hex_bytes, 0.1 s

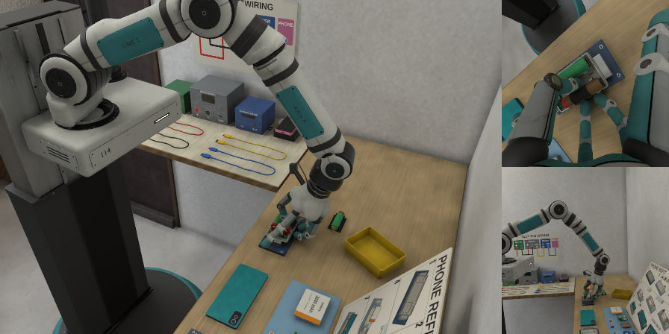R 111 751 780, -31 94 16, 83 34 -43, 29, tips 0 -23 147, 110 -36 131, 13 18 147, -13 18 146, -111 -36 131. Base. Camera 781, 0 59 81, 100 0 0

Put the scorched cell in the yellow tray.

7FB8367F9800800800D0C800800800800800800800800800800800800800800800800800800
